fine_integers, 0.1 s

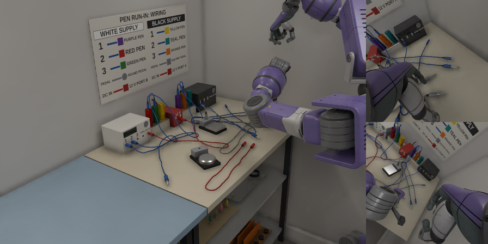R 598 -147 1158, -22 -27 -94, 90 30 -30, 13, tips 17 27 106, 18 67 107, 6 43 74, -10 40 66. L 609 -79 877, -17 -20 -96, -92 -31 23, 49, tips 15 -3 124, 15 -90 125, 7 -44 75, -10 -40 66. Base. Camera -411 999 1456, 78 -48 -40, -54 -84 -5
59822,-14730,115796,-17524,-25105,5468,1291,1718,2703,10641,1766,6653,10746,645,4335,7387,-970,4037,6617,60897,-7856,87691,23424,-16602,-356,4897,1508,-302,12424,1535,-9036,12523,660,-4362,7465,-981,-4017,6627,0,0,0

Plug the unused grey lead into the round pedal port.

59827,-14734,115792,-17523,-25103,5468,1331,1728,2707,10642,1764,6646,10739,645,4337,7398,-972,4036,6626,61002,-7466,87175,23496,-16706,-31,3730,1610,-1163,11418,1586,-7943,10995,661,-4362,7474,-985,-4070,6561,5,4,-1
